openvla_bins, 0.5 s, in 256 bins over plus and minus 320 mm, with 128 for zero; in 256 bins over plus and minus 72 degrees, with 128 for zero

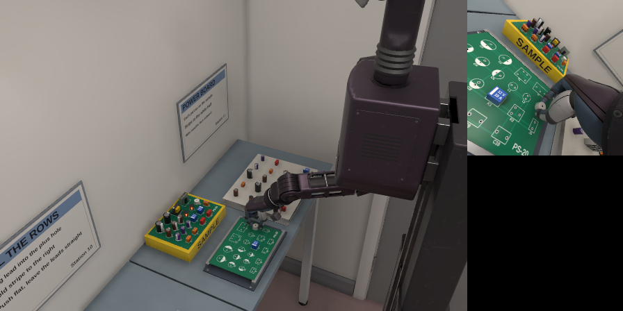R 66 210 1346, 3 80 60, -89 -25 38, 6, tips 13 26 104, 13 52 105, 6 37 56, -8 35 50, -18 34 45. Base. Camera 1792, -3 -81 -59

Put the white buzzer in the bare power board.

128 128 128 128 128 128 54 128 123 128 128 133 129 128 128 129 128 128 129 128 128 129 128 128 128
